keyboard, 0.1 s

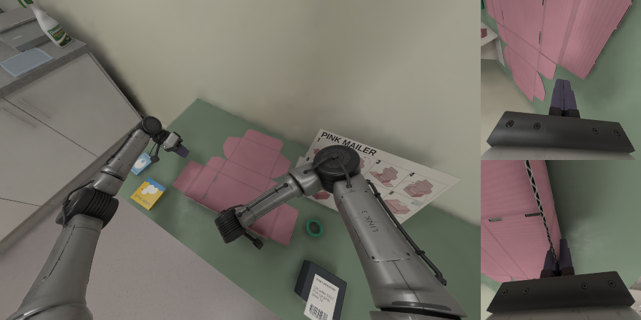R -14 666 79, 8 98 16, -44 18 -88, 2. L -251 625 368, 61 76 -22, -72 64 26, 0. Base. Head 0 62. Camera 713, 0 88 47, 100 0 0

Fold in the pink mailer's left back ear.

R> a4 r1 s1 q1 x2 L> z5 B 0 -1 -0.8
